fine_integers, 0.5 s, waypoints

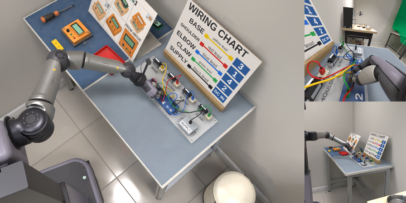R 154 -680 57, 1 -67 -74, -100 -1 0, 0, tips 13 32 104, 14 43 106, 5 37 54, -8 35 48. Base. Camera -394 -377 1286, 38 -18 -91, -38 -93 2
15417,-68000,5707,18031,-17803,7033,0,1289,3223,10433,1389,4344,10559,537,3695,5366,-830,3493,4827,0,0,0

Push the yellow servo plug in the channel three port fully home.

15485,-67934,4827,18051,-17834,7006,27,1483,5360,9454,1875,2017,9367,537,3774,5235,-827,3479,4831,11,6,3
